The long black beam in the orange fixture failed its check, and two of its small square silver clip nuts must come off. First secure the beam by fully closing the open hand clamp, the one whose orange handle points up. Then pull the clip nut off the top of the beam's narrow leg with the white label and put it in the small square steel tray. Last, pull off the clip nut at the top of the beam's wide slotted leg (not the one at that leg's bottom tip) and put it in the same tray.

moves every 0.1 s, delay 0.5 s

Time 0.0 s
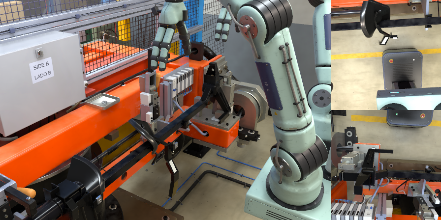C527 R565585598500600500447500415152t500408677i515590678m485590678e647543581 L504585514500600500553500585153t500592677i515409678m485409678e556541446

hold
R496502501499503501500t500504500i500497500m500497500 L501504501500497500500t500496500i500504500m500504500
R489504502497508502500t500507500i500493500m500493500 L501510502501493500500t500493500i500508500m500508500
R483507504496513503500t500509500i500490500m500490500 L502516503501490500500t500490500i500510500m500510500
R479509504495516504500t500510500i500490500m500490500 L503521503501488501500t500490500i500510500m500510500
R477510504495517504500t500509500i500490500m500490500 L503523503501486501500t500491500i500510500m500510500
R477510504495517505500t500507499i500490499m500490499 L504522504502485501500t500493500i500510500m500510500
R476511504494517505500t500506499i500490499m500490499 L503523504502485500500t500494500i500510500m500510500
R476511504494518505500t500506500i500490500m500490500 L503523504502485500500t500494500i500510500m500510500
R475512504494518505500t500507500i500490500m500490500 L503524504501485501500t500493500i500511500m500511500
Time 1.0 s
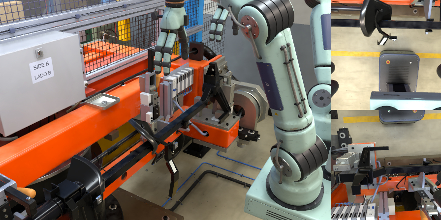C527 R559587599497600496436495424141t500417677i515581679m485581679e645544583 L505590515500600501544499590141t500583677i515419678m485419678e556541444

R475513503495518505500t500508500i500489500m500489500 L504523504501485501500t500493500i500511500m500511500
R475513503495517505500t500508500i500489500m500489500 L504523504502485501500t500492500i500511500m500511500
R475513502495517505500t500509500i500489500m500489500 L504523504502485501500t500492500i500511500m500511500
R474514502495518505500t500509500i500495500m500495500 L503523504502485500500t500491500i500510500m500510500
R473515502495518506500t500509500i500495500m500495500 L503523504502485500500t500491500i500505500m500505500
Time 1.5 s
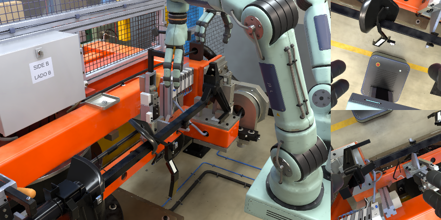C527 R546593601487598488415483449113t500429677i515565678m485565678e639547587 L507603517498600503517498598113t500571677i515435678m485435678e557541442

R473516502494517506500t500509500 L504524504501485501500t500491500i500504500m500504500
R474516502494517505500t500499500i500497500m500497500 L504524504501486501500t500491500
R473517502495518505500t500509499i500490499m500490499 L504523504502486501500t500500499i500504500m500504500
R471517500495518505500t500503500i500499500m500499500 L503523504502485500500t500491499i500510499m500510499
R471518499495517505500t500507500i500497500m500497500 L503523504502485500500t500498500i500500499m500500499
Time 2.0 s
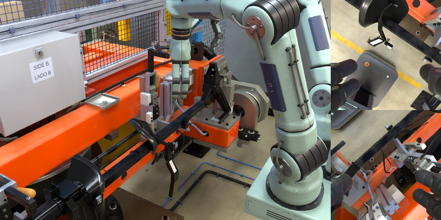C527 R532600602475596485406473481086t500442677i515551678m485551678e634550591 L508616519496600504489495599085t500558677i515452678m485452678e558540441

R471519500495517505500t500499500i500504500m500504500 L504523504501485501500t500495500i500501500m500501500
R471519500495517506500t500499500i500503500 L504523504501486501500t500501500i500495500m500495500
R472519499495517506500m500503500 L504521503501487501500
R476516499496514504500e491506504 L503517503501489500500t500501500
R483512500497510503500 L502513503501492500500e507498510
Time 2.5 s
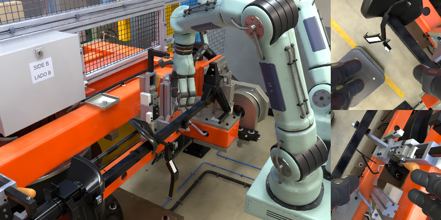C527 R517609602463592485407465515071t500451676i515544678m485544678e630552593 L510628521494600505463493592066t500548676i515459678m485459678e557540442

R488509500498508503500 L501509502501495500500e514495512
R493505500499505502500 L502504501501497501500e513496509
R497502499
L499500499500499500500
hold
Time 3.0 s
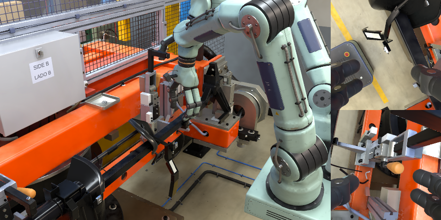C527 R503618602453588489418462543074t500451676i515547678m485547678e623556595 L512639523492600505442491581070t500547677i515455678m485455678e556541445

hold
R493508501 L500501500501500500500t500498500i500502500m500502500
R485519502 L499503500502499500500t500494500i500506500m500506500
R483529503 L498506500502499500500t500491500i500509500m500509500e504498501
R486533503 L499507499502498500500t500489500i500511500m500511500e507498503
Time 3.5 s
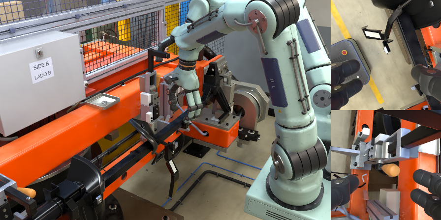C527 R500621602451587490422461549074t500451676i515547678m485547678e622556596 L512641524491599505439490578071t500547677i515454678m485454678e561540449

R493532502 L500507499503498500500t500489500i500511500m500511500e507498502
R499529500 L499507499504497500500t500489500i500511500m500511500e506498501
R507520495500500500500 L498509499504497500500t500489500i500511500m500511500e505498502
R515512490499500499500 L498511499504497500500t500497499i500502500m500502500e505499502
R520504487499500498500 L499512499505497500500t500489497i500508498m500508498e504499502
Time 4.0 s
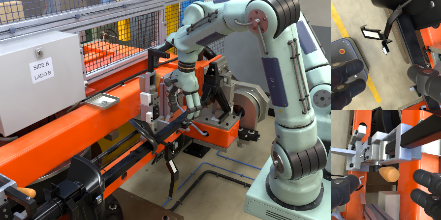C527 R494629602451587490422461549074t500451676i515547678m485547678e617560597 L511643524491599508438488577057t500540677i515461678m485461678e561539449

R522503485498500497500 L498513499506496500500t500498500i500502500m500502500e503499501
R526504482498500496500i500487500 L498515498506496500500t500498501i500504501m500504501e501500501
R530507479497500496500i500477500 L498516498506496500500t500495499i500505499m500505499e500501501
R531512478497499496500i500467500 L499516498506496500500t500500501i500500501m500500501e500501503
R528518481497499496500i500464499 L498516499505497500500i500500501m500500501e500500506
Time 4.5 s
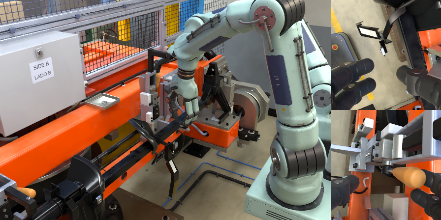C527 R497641600452587490422462549078t500451676i515556678m485547678e616561599 L511648523491599514434483573030t500527676i515474678m485474678e564538450

R523521485498499495500i500469498 L497516500504497500500t500503501i500499501m500499501e500500508
R519519488498499496500i500481498 L498515499503497500500e500501509
R516520490498499497500i500488499 L499512499503498500500e500501508
R513521491i500490499 L499511500e499501507
R514527491i500487499 L498510500501499500500e498502507
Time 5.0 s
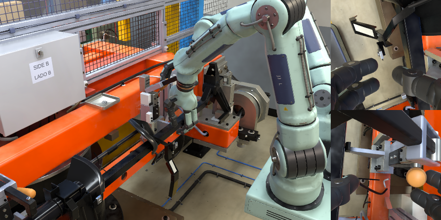C527 R510644592456589487420469551078t500451676i515556678m485547678e624557597 L509656523490597523428476566020t500521676i515479678m485479678e565538452

R513531492498500495500i500482500 L498509500e499502506
R512533492i500476501 L498507501501500500500e500501505
R511533493i500470501 L498506502e500501505
R509532495i500463500 Le501500503
R508526495i500458499
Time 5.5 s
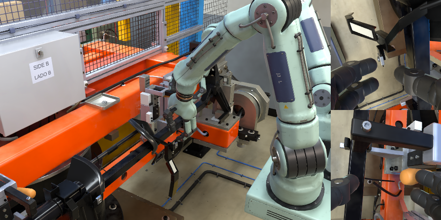C527 R518651587457589486420469551077t500450676i515553676m485547678e629555597 L509663523489595527426473562022t500523677i515479678m485479678e564539456

Ri500453499
Ri500448497
Ri500444496
Ri500440494
Ri500439493
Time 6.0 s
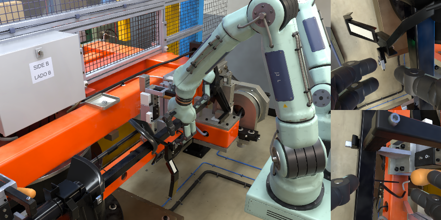C527 R521657585453587487421465551085t500451676i515568676m485548678e631553596 L508666523488595528426473562022t500523677i515479678m485479678e564539460

hold
Ri500439491
Ri500438490
L498501502
Ri500438489
L499500501
R507524495
hold
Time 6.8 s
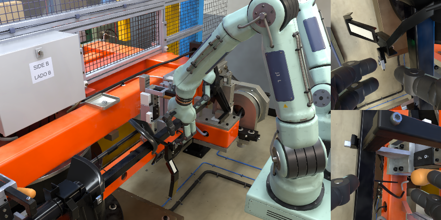C527 R521657585451587488422463551084t500451676i515567677m485548678e632553596 L508666523488595528426473562022t500523677i515479678m485479678e564539460

hold
hold
hold
hold
hold
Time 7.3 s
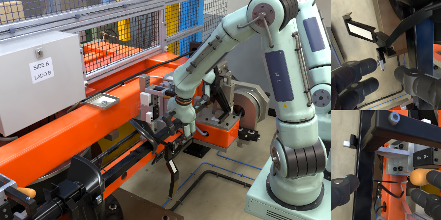C527 R521657585451587488422463551084t500451676i515566677m485548678e632553596 L508666523488595528426473562022t500523677i515479678m485479678e564539460

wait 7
R507522495 L499502501i500501500m500501500
R505514497 L498507501t500499500
R503503499 L497513501t500495499i500504499m500504499e498503513
R504491501 L497517501t500499500i500501500m500501500e497504518
R506482500 L498518500t500496499i500504499m500504499e494505517
R505473502i500486497 L498517499t500500501i500501500m500501500
R507466505i500525507 L499514499t500498499i500502499m500502499
R514467506i500531509 L501510499t500492497i500506498m500506498
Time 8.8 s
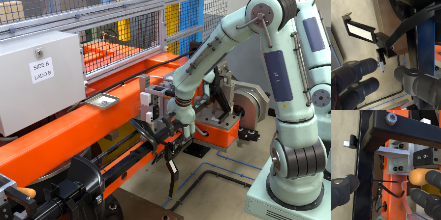C527 R520656586453587487421465551082t500451676i515562677m485548678e631553596 L507668524489595528426473562021t500522676i515479678m485479678e563540460

R519470505i500529506 L501506499t500486495i500510497m500510497
R521474503i500517503 L500503500t500483493i500514495m500514495
R522478502 Li500513495
R521483503 Lt500485492i500514494m500511495
R519486502 Lt500484492i500515494m500511495
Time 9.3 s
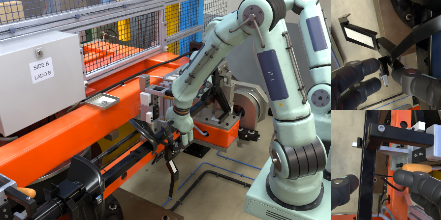C527 R524643588460590484419473551064t500450676i515525674m485548678e635551594 L506676524489595528426473562014t500519676i515483677m485483677e560542468

R515490501 Lt500483492i500517494m500513495
R511493500
R506497501
hold
L499498500
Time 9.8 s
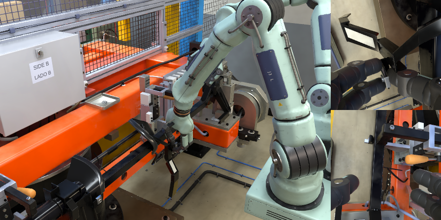C527 R535630590461591484418474552075t500450676i515547678m485548678e647546587 L507677524489595528426473562002t500512673i515486676m485489675e559543468

L499495500
L499493500t500481491i500517493m500513494
R500500499 L499492500
L500491500t500481490i500519492m500514494
L500491500
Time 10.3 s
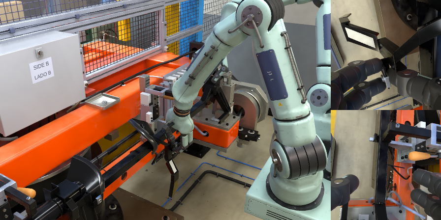C527 R540628590461591484418474551075t500450676i515548678m485548678e651544583 L507677524489595528426473562001t500512674i515487677m485490676e559543468

hold
hold
hold
L500499500t500482491i500521491m500516493
hold
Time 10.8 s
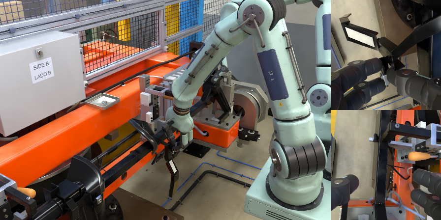C527 R539628590461591484418474551075t500450676i515548678m485548678e651544583 L507675524489595528426473562001t500511675i515486678m485489676e560542468

Lt500492497i500511496m500508497
Lt500504502i500499501m500498501
Lt500507503i500497500m500496501
Lt500508503m500496501
Lt500508503i500498500
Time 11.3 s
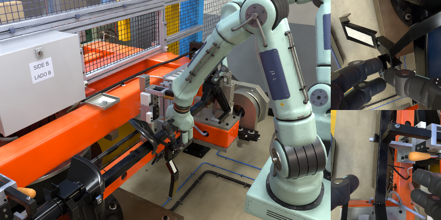C527 R539628590461591484418474551075t500450676i515548678m485548678e651544583 L507673524489595528426473561000t500508673i515486678m485490676e561542467

Lt500506502m500497500
Lt500506501i500497500m500496500
Lt500504501i500497500m500496500
Lt500502500
Lt500502501
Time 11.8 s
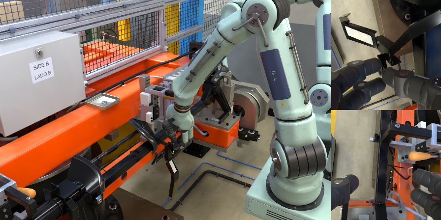C527 R539628590461591484418474551075t500450676i515548678m485548678e651544583 L507673524488595529426473562000t500508673i515484678m485488676e561541466

L500502499t500504502m500498501
L500505499t500505502
L500508498t500503501i500501500m500498501
L500508498t500501501i500502500m500500501
L499507499t500499501i500503500m500502501
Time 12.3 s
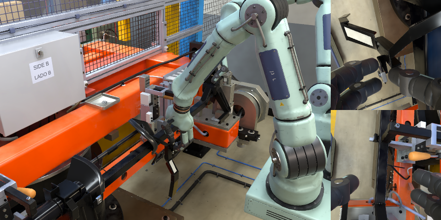C527 R539628590461591484418474551075t500450676i515548678m485548678e651544583 L506674524488595528426473562011t500515674i515481678m485483677e561542467

L499505499t500496499i500503499m500503499
L499503499t500490496i500508497m500508497
Lt500499500i500501500m500501500
L500501499t500502501
Lt500502502i500498501m500498502
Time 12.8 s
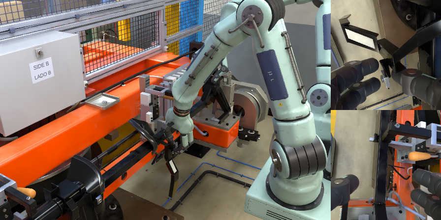C527 R539628590461591484418474551075t500450676i515548678m485548678e651544583 L506677523489595528426473562016t500519676i515481678m485481678e559542468

Lt500497501m500503501
Lt500496500m500505500
Lt500494500m500506500
Lt500494500m500502500
Lt500494499m500501499
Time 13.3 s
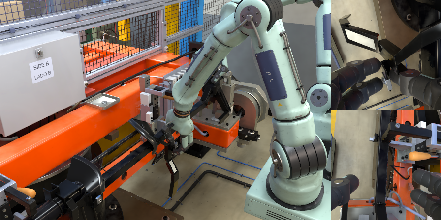C527 R539628590461591484418474551075t500450676i515548678m485548678e651544583 L506678523488595528426473562011t500517676i515484678m485485678e558543468

Lt500494498i500504499m500506498
L499501498t500486493i500511496m500513495
Lt500478488i500517493m500520491
L499499498t500476486i500517492m500521490
L499497498t500476487i500517493
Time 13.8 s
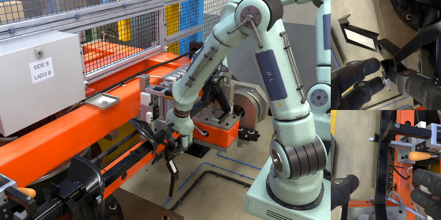C527 R539628590461591484418474551075t500450676i515548678m485548678e651544583 L506678523488595528427473562006t500513678i515483678m485487679e558543468

L499496498
L499495498t500477488
L499493498
L499492498
L498492498
L498493498
hold
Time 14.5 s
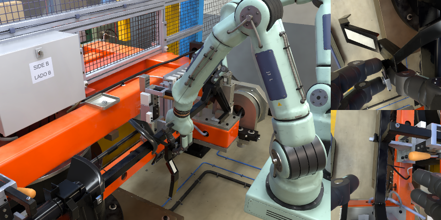C527 R539628590461591484418474551075t500450676i515548678m485548678e651544583 L507678523489595528427473562001t500511676i515486677m485489678e558543469

L499495499
hold
hold
hold
L499493499
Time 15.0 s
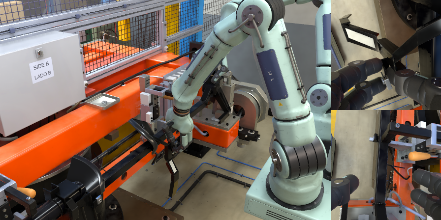C527 R539628590461591484418474551075t500450676i515548678m485548678e651544583 L506676523489595528426474562000t500510676i515486677m485490678e559542468

L499490499
L500486499
L500484500
L500482501
L499481502500501501500t500484491i500511495m500522490
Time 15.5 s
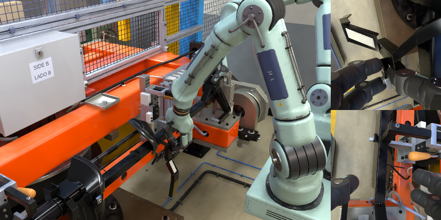C527 R539628590461591484418474551075t500450676i515548678m485548678e651544583 L506676523489595528426474562000t500511677i515486677m485490678e559542468

L499478502500507500500
L499475501500513500500t500490495i500504498m500519492
L495473503498514503500t500495498i500500499m500514494
L490474507497514506500t500495498i500500499
L486473511496515508500t500492496i500502499m500516493
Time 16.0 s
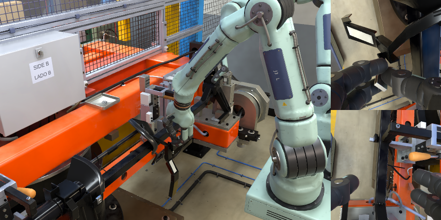C527 R539628590461591484418474551075t500450676i515548678m485548678e651544583 L507669523489595528426473562000t500505674i515494674m485489678e563540465

L482473513496516509500t500493496m500515493
L478473515496517510500t500497498i500499501m500512495
L476475516496517510500t500495498i500500501m500513494
L474476518496517509500t500492496i500502499m500515493
L472477519496517509500t500489495i500504498m500516493
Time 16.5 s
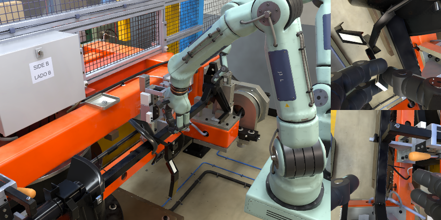C527 R539628590461591484418474551075t500450676i515548678m485548678e651544583 L504656525489595528444471577000t500507675i515493674m485489678e566539459

L470479519496516510500t500487494i500506497m500518492
L470480520496516510500t500485493i500507497m500520491
L471482521496517510500t500484491i500508496m500522489
L471485520496517510500
L472489520497517510500t500483491i500508496m500524488
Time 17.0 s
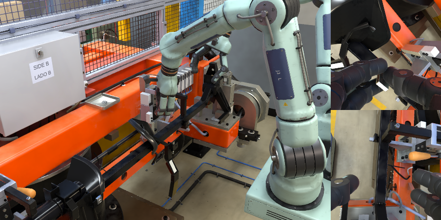C527 R539628590461591484418474551075t500450676i515548678m485548678e651544583 L491642533482595525476471593000t500507675i515493675m485490678e566539463

L473492521497517510500
L474495521496516510500
L475498521496516510500
L477501521497517510500
L478504521497517510500
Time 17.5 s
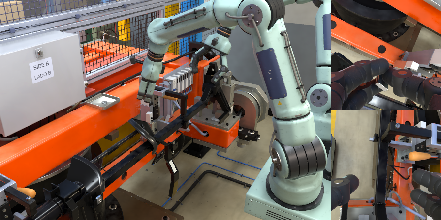C527 R539628590461591484418474551075t500450676i515548678m485548678e651544583 L475633544473593524510478597000t500506674i515495674m485490678e560543472

L479507521497517510500
L480510522497517510500
L480512522497517510500
L480515522496517510500t500484493
L480516523496517510500
